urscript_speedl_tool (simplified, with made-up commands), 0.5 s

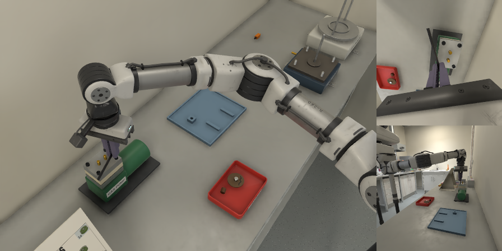R -168 697 524, 1 100 0, -96 0 29, 4. Base. Camera 866, 2 75 66, 100 -3 0

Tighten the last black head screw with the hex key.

speedl(in_tool([-0.003, 0.008, 0.000, 0.00, -0.01, 1.34]), a=5)
rq_move(255)
set_base([0.000, 0.000, 0.000])
